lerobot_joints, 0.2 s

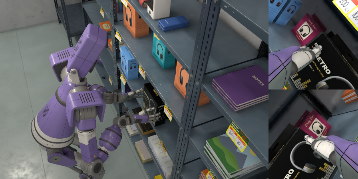R joints 13 27 -26 133 -22 -44 133, 458 -84 140, 65 73 -20, 70 -68 -21, 33, tips 68 88 87, 33 132 108, 6 140 114, -21 133 109. L joints 33 26 -55 127 -38 -64 152, 459 -7 140, 66 -72 -19, -69 -69 20, 33, tips 69 -88 86, 32 -131 108, 6 -139 115, -21 -132 109. Torso joints 434. Base. Camera -47 -1122 1467, 26 66 -71, 93 -38 0
{"right_j1.pos": 12.7, "right_j2.pos": 27.2, "right_j3.pos": -25.8, "right_j4.pos": 133.2, "right_j5.pos": -22.3, "right_j6.pos": -44.1, "right_j7.pos": 133.3, "right_grip.pos": 35, "right_thumb_x.pos": 68.5, "right_thumb_y.pos": 87.6, "right_thumb_z.pos": 86.6, "right_index_x.pos": 32.5, "right_index_y.pos": 131.7, "right_index_z.pos": 107.7, "right_middle_x.pos": 5.9, "right_middle_y.pos": 140.1, "right_middle_z.pos": 114.4, "right_ring_x.pos": -20.9, "right_ring_y.pos": 132.7, "right_ring_z.pos": 108.8, "left_j1.pos": 33.3, "left_j2.pos": 26.4, "left_j3.pos": -55.2, "left_j4.pos": 127.3, "left_j5.pos": -38.2, "left_j6.pos": -63.5, "left_j7.pos": 152.3, "left_grip.pos": 34, "left_thumb_x.pos": 68.9, "left_thumb_y.pos": -87.7, "left_thumb_z.pos": 86.1, "left_index_x.pos": 32.4, "left_index_y.pos": -131.2, "left_index_z.pos": 108.2, "left_middle_x.pos": 6.2, "left_middle_y.pos": -139.4, "left_middle_z.pos": 114.6, "left_ring_x.pos": -21.0, "left_ring_y.pos": -132.2, "left_ring_z.pos": 109.5, "t1.pos": 434.5, "forward.pos": 0.0, "left.pos": 0.0, "turn_left.pos": 0.0}

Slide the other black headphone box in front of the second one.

{"right_j1.pos": 15.8, "right_j2.pos": 22.3, "right_j3.pos": -30.3, "right_j4.pos": 130.7, "right_j5.pos": -24.5, "right_j6.pos": -44.7, "right_j7.pos": 131.6, "right_grip.pos": 19, "right_thumb_x.pos": 68.6, "right_thumb_y.pos": 87.4, "right_thumb_z.pos": 86.8, "right_index_x.pos": 32.6, "right_index_y.pos": 122.6, "right_index_z.pos": 113.0, "right_middle_x.pos": 4.9, "right_middle_y.pos": 137.9, "right_middle_z.pos": 116.7, "right_ring_x.pos": -20.2, "right_ring_y.pos": 125.1, "right_ring_z.pos": 114.6, "left_j1.pos": 31.0, "left_j2.pos": 30.9, "left_j3.pos": -50.6, "left_j4.pos": 128.7, "left_j5.pos": -35.2, "left_j6.pos": -57.9, "left_j7.pos": 152.8, "left_grip.pos": 18, "left_thumb_x.pos": 69.1, "left_thumb_y.pos": -87.5, "left_thumb_z.pos": 86.1, "left_index_x.pos": 32.3, "left_index_y.pos": -122.9, "left_index_z.pos": 113.7, "left_middle_x.pos": 6.1, "left_middle_y.pos": -137.3, "left_middle_z.pos": 116.7, "left_ring_x.pos": -20.0, "left_ring_y.pos": -124.1, "left_ring_z.pos": 115.0, "t1.pos": 433.6, "forward.pos": 0.0, "left.pos": 0.0, "turn_left.pos": 0.0}
